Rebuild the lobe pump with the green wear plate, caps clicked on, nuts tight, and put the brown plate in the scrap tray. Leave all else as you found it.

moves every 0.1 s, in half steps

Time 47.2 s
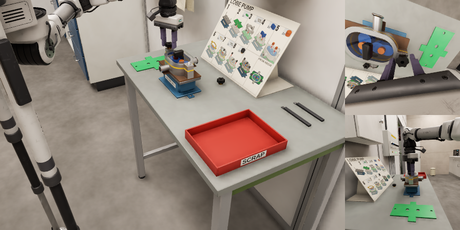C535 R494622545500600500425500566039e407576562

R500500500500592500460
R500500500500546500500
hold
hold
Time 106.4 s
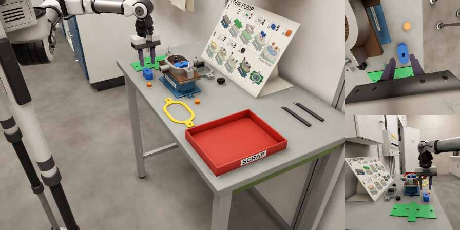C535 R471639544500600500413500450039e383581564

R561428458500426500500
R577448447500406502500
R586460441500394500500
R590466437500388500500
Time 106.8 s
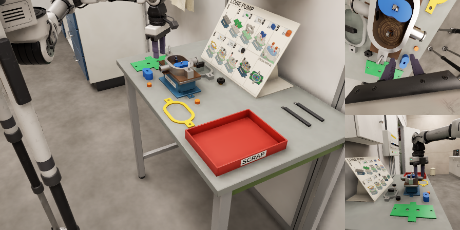C535 R487626534500600500461500408039e401570562

R588468439500390500500
R577474447500404500500e584470469
R563486456502422498500e568482472
R542512472502448498500
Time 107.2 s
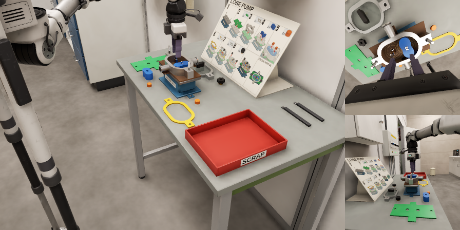C535 R503621522499600500530500405039e420564556

R523536485500470498500
R508544494
R502538498500496500500
R500532500
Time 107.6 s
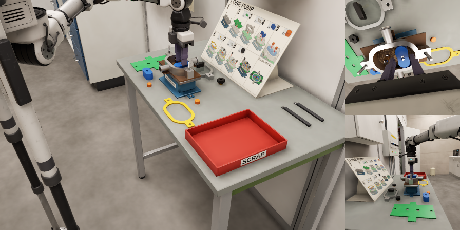C535 R506628520500600500543500410039e423566555

R500528500500500500461
R500518500
hold
hold
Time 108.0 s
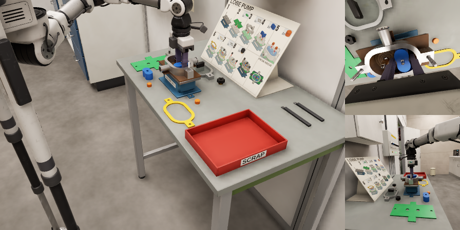C535 R506633520500600500543500410033e424568555

hold
hold
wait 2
R500486500
R500472500
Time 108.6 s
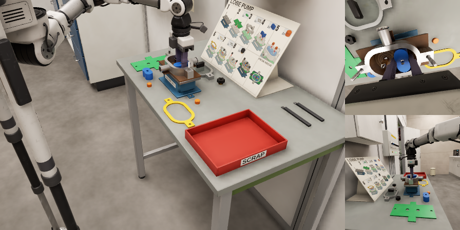C535 R506632520500600500543500410033e424568555

R500464500
R500462500
R500460500
R500458500
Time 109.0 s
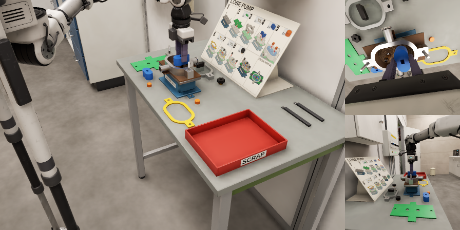C535 R506625520500600500543500410033e423564554

R500454498
R502446492
R511444477
R523452455
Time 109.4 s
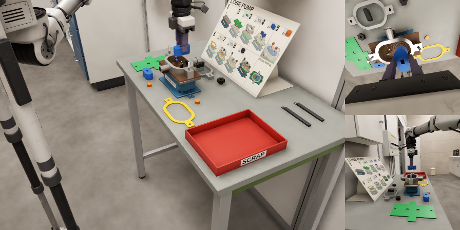C535 R507614519500600500543500410033e424559552

R534482434
R541512420
R545532415
R545538413
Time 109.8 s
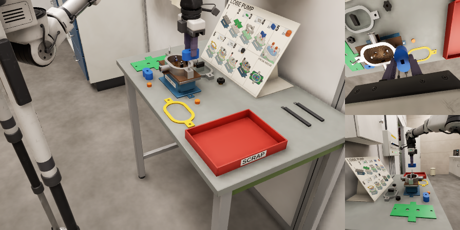C535 R516613502499600500543501410033e437558545

R545540413
R545540415
R543550418
R539560424
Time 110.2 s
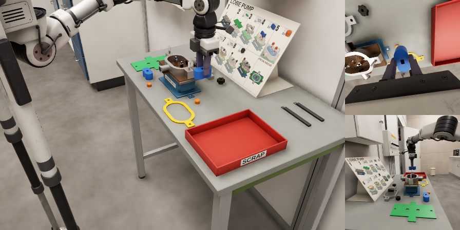C535 R524621486499600500543501410033e451562535

R532574438
R525586451
R518592469
R509588483
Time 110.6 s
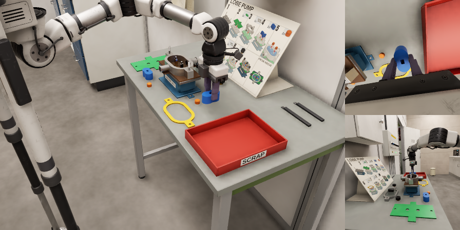C535 R531641473499600500543501410033e460571527

R504566494
R502544498
R500530500
R500522502
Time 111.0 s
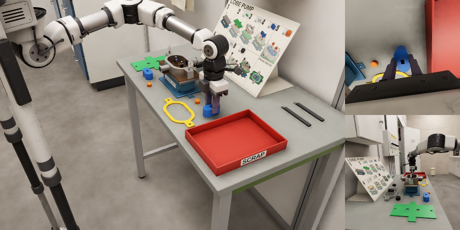C535 R531652472499600500543500410033e462577527

R500512502
hold
R500506500
hold
R500506500500500498513
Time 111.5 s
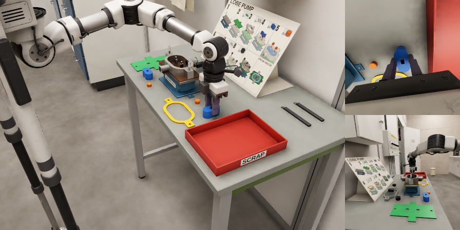C535 R531653472499600500543500410033e462577527

hold
hold
hold
hold
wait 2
